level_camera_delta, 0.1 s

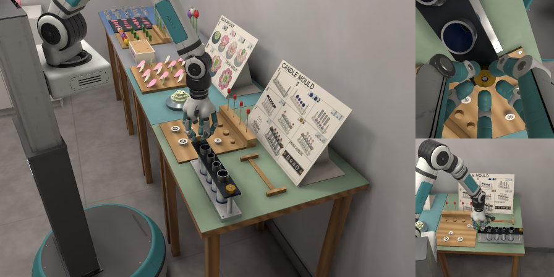R -30 678 1015, 0 100 0, -48 0 88, 29, tips 0 -22 146, 21 -7 146, 13 18 147, -13 18 146, -22 -7 146. Camera 799, 0 56 83, 100 0 0

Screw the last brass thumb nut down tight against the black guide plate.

R500500500501450500501t500500500i499501500m500500500r500499500l500500500
